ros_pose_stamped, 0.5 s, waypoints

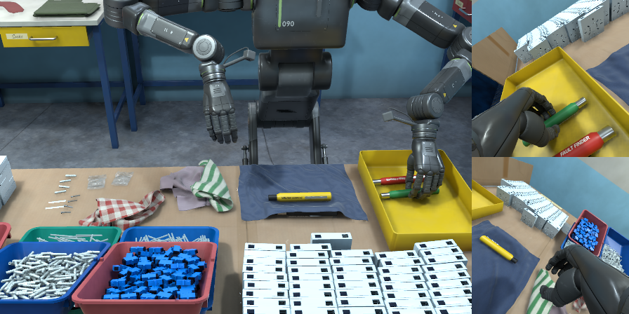R 443 -222 172, 4 14 -99, 99 9 5, 30, tips 15 24 124, 21 69 125, 4 69 125, -13 70 121, -28 72 109. L 503 253 24, 1 -14 -99, -100 -5 -1, 17, tips 16 -31 124, 21 -63 125, 4 -63 125, -12 -61 122, -28 -60 109. Base. Camera 1562 -225 808, -85 1 -53, 2 100 -1
right_pose: {position: {x: 0.4434, y: -0.2215, z: 0.1722}, orientation: {x: -0.670, y: -0.739, z: -0.065, w: 0.035}}
right_gripper: {position: 0.0302}
right_thumb: {thumb_x: 0.0149, thumb_y: 0.0240, thumb_z: 0.1243}
right_index: {index_x: 0.0212, index_y: 0.0692, index_z: 0.1254}
right_middle: {middle_x: 0.0038, middle_y: 0.0693, middle_z: 0.1254}
right_ring: {ring_x: -0.0126, ring_y: 0.0698, ring_z: 0.1214}
right_little: {little_x: -0.0278, little_y: 0.0721, little_z: 0.1094}
left_pose: {position: {x: 0.5030, y: 0.2530, z: 0.0243}, orientation: {x: 0.722, y: -0.689, z: 0.051, w: 0.045}}
left_gripper: {position: 0.0175}
left_thumb: {thumb_x: 0.0157, thumb_y: -0.0306, thumb_z: 0.1240}
left_index: {index_x: 0.0209, index_y: -0.0635, index_z: 0.1251}
left_middle: {middle_x: 0.0037, middle_y: -0.0628, middle_z: 0.1249}
left_ring: {ring_x: -0.0123, ring_y: -0.0613, ring_z: 0.1222}
left_little: {little_x: -0.0276, little_y: -0.0603, little_z: 0.1094}
base: {forward: 0.0000, left: 0.0000, turn_left: 0.000}

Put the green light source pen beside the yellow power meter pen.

right_pose: {position: {x: 0.4435, y: -0.2217, z: 0.1721}, orientation: {x: -0.670, y: -0.739, z: -0.065, w: 0.035}}
right_thumb: {thumb_x: 0.0146, thumb_y: 0.0234, thumb_z: 0.1239}
right_middle: {middle_x: 0.0038, middle_y: 0.0703, middle_z: 0.1254}
right_ring: {ring_x: -0.0126, ring_y: 0.0699, ring_z: 0.1214}
right_little: {little_x: -0.0278, little_y: 0.0721, little_z: 0.1093}
left_pose: {position: {x: 0.5028, y: 0.2531, z: 0.0369}, orientation: {x: 0.722, y: -0.689, z: 0.053, w: 0.047}}
left_gripper: {position: 0.0024}
left_thumb: {thumb_x: 0.0160, thumb_y: -0.0432, thumb_z: 0.1205}
left_index: {index_x: 0.0208, index_y: -0.0553, index_z: 0.1231}
left_middle: {middle_x: 0.0047, middle_y: -0.0578, middle_z: 0.1239}
left_ring: {ring_x: -0.0124, ring_y: -0.0581, ring_z: 0.1210}
left_little: {little_x: -0.0276, little_y: -0.0601, little_z: 0.1094}
